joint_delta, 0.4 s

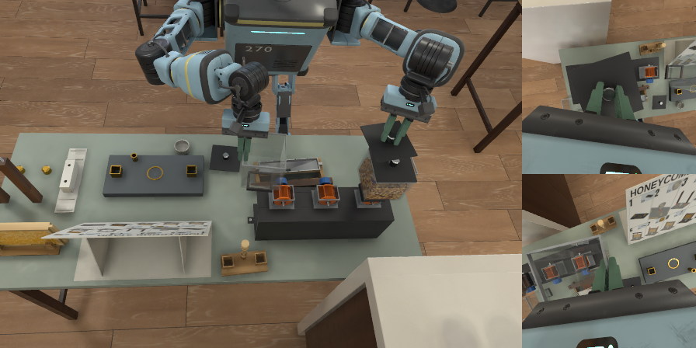R joints 124 21 -74 78 78 -102 60, 613 -122 398, 33 -3 -94, -10 -99 -1, 3. L joints 129 31 -66 68 84 -107 18, 618 238 487, 31 -11 -94, -33 -94 0, 21. Torso joints 431. Base. Camera 1142 -170 1210, -50 10 -86, 5 100 8

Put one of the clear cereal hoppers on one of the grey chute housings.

R495391500381488525436498 L500500500501500500501479
